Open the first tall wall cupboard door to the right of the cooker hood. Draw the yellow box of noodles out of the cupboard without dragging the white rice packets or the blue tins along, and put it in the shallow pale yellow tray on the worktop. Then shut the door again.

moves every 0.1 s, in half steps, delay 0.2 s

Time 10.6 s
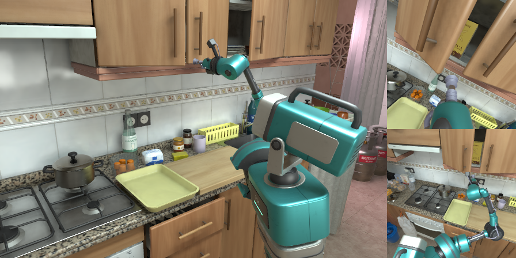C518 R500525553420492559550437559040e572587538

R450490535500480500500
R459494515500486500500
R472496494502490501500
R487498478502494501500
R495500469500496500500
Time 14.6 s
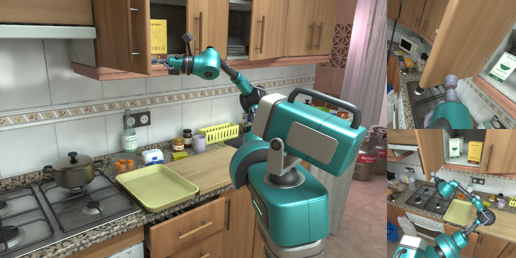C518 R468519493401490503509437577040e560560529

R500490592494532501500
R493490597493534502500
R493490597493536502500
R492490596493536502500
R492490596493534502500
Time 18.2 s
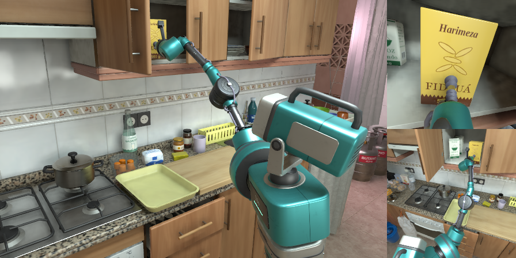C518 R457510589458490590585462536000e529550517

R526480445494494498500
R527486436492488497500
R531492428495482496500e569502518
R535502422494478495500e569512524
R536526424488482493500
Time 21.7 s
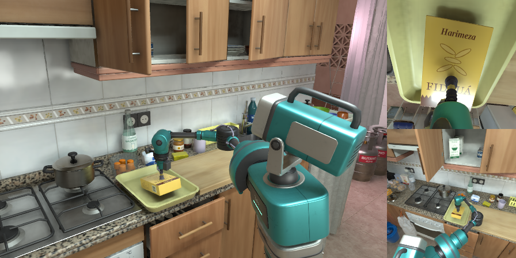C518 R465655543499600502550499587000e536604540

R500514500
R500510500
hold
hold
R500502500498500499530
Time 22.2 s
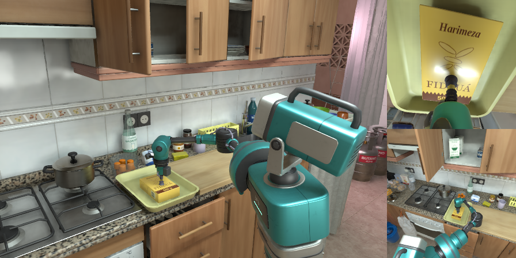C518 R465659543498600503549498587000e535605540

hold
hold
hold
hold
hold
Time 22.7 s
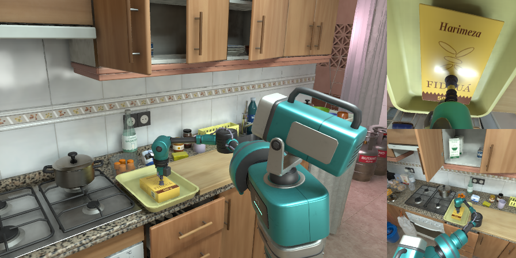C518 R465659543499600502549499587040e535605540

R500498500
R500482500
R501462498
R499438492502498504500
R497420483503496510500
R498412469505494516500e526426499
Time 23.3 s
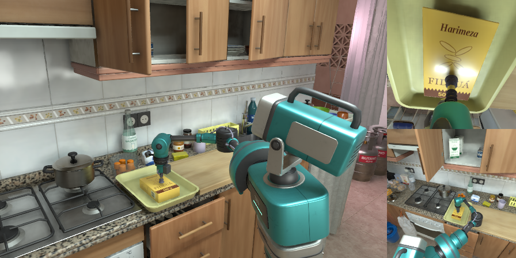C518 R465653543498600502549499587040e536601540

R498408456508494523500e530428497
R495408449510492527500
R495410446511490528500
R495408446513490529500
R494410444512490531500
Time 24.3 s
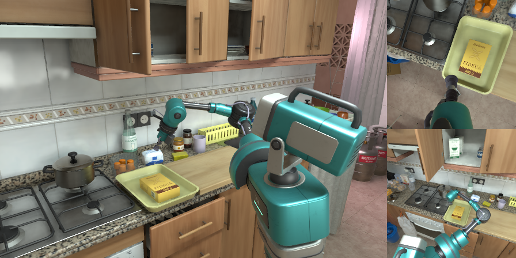C518 R463602516449585517533501594040e550574537

R501412444509488532500
R504410444509488532500
R505410442508488533500
R508414442508488533500
R511414441510488534500
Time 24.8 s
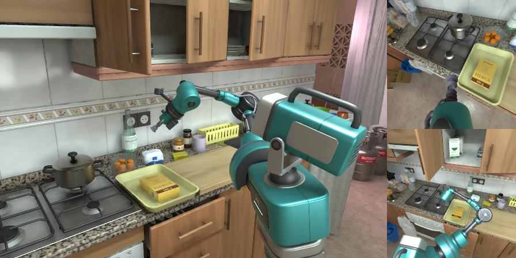C518 R464577500425564517523501597040e553564532

R511414441510486534500
R511412441508486533500
R511414441508486533500
R513414442508486533500
R513414442508488533500
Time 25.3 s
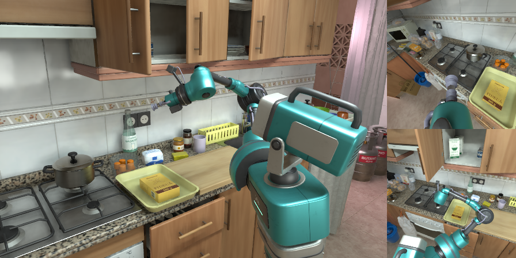C518 R467553483407535511511498599040e558554525

R508416446508488533500
R491422458506492529500
R472434474503496522500e477476478
R458450489503500517500e459486488
R452466504502504511500e456492492
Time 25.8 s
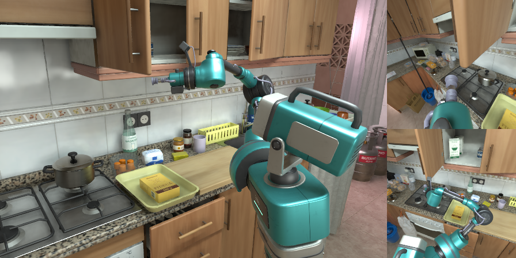C518 R467530470400506503503492600040e557546517

R461474509501504508500e461496496
R471482506501502506500e474498495
R484492505500502503500e488498496
hold
R502498501499500502500
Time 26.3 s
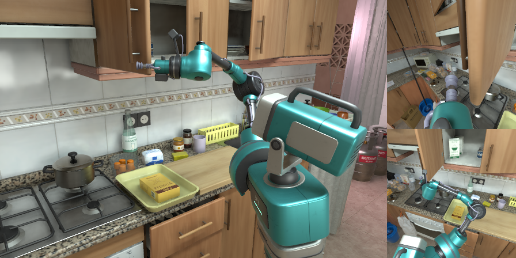C518 R457522470400498506506491599040e549544516

hold
hold
R506500509500502500500
R511500518
R513500522499502502500
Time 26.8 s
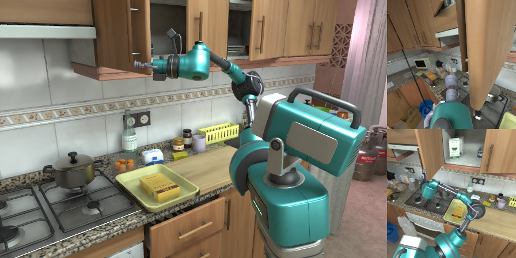C518 R457522470400497506506492599040e549545516

R513500522
R517500525500504500500
R519500529500506500500
R522502534500506503500
R526502539500506503500
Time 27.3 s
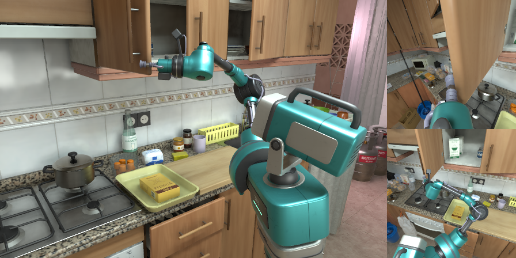C518 R461522477400497509509492599040e552549521

R528502543500506503500
R530504547500508503500
R533506557499510502500
R533506564500510503500
R532506571500510503500
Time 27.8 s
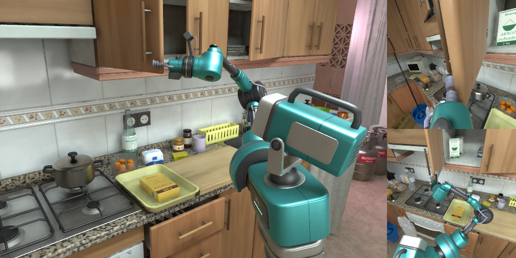C518 R470522488401494515516492598040e557558528

R533506574500512503500
R529506579500512503500
R527506582500512503500
R524506585502514504500
R522506585501514506500
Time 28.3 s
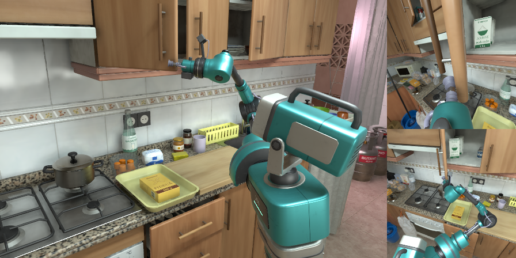C518 R479524508404490525526492596040e558576537

R519506586501514506500e435578517
R513506587502516504500
R506504584502518504500e394566492
R500504582500520503500
R496504579500524500500
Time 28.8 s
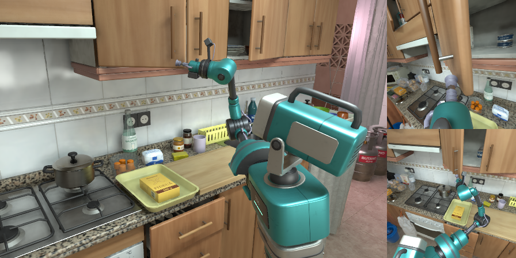C518 R484525532408485537538492592040e537597540

R494502580500528500500
R486502569500528500500
R483502560500526500500
R485500554500524500500
R483500550500522500500
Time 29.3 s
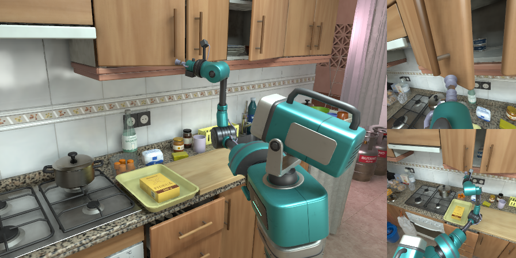C518 R482526552419485557558492581040e532601539

R480500547500520500500
R480500545502518501500e513486502
R481500543502518501500e506486502
R479500542500516500500
R480500537499512502500
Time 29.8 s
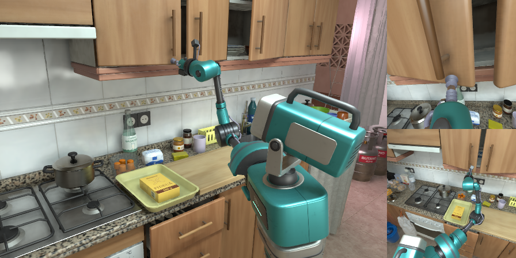C518 R477526566432484572573492568040e536597540

R479502532500510500500
R484502528500510500500
R487500525500508500500
R485498524500506500500e492492497
R485498521500506500500e504484501
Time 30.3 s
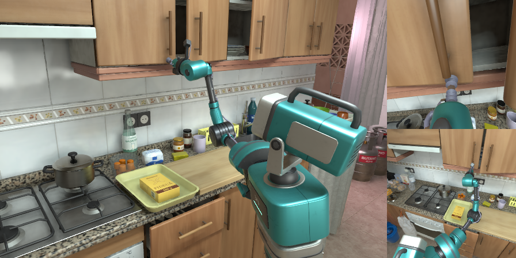C518 R472526575441485579580492559040e528598538

R489500519500506500500e512482504
R487502518500506500500e512484504
R491500518e512484504
R491500516500504500500e510484503
R493502510
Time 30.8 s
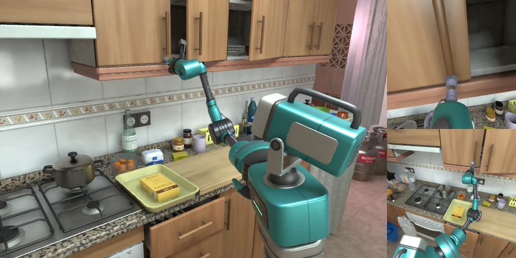C518 R468526581445485582584492554040e530593538

hold
hold
hold
R508502489
R516504475
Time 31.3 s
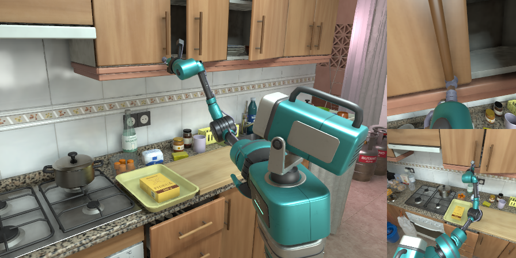C518 R467526583446485583584492553040e531592538

R529506464
R538504456
R549500454
R553496455
R554494460
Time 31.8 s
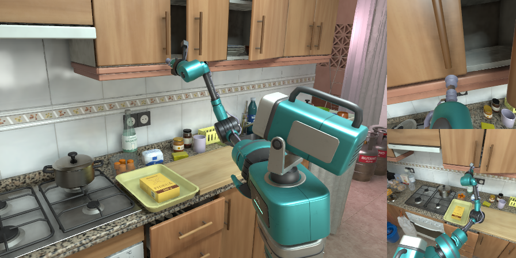C518 R474527574446485583584492553040e538594540

R550494465
R539494474e507506500
R526496485
R513498492
hold
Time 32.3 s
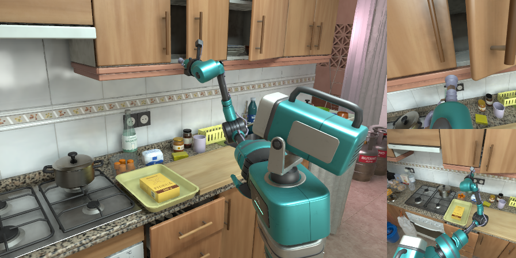C518 R487526564446485583584492553040e543595541

hold
hold
hold
hold
hold
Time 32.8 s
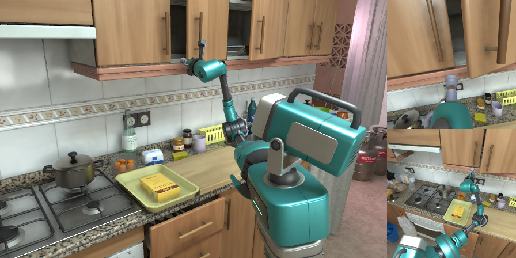C518 R488525564446485583584492553040e543595541

hold
hold
hold
hold
hold
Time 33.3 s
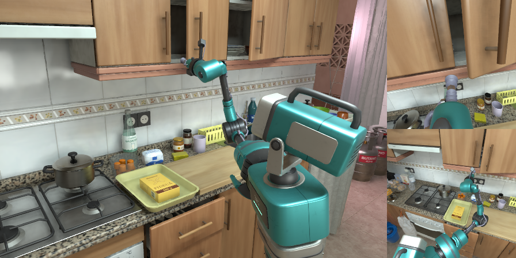C518 R488525564446485583584492553040e543595541

done
